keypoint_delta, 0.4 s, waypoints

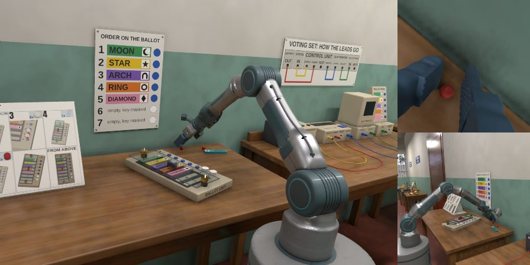R -32 513 1572, -46 73 51, 58 -19 80, 25. Base. Camera 551, 3 28 96, 100 -10 0

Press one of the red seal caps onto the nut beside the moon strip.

R501516499503500504498501497 B500500500
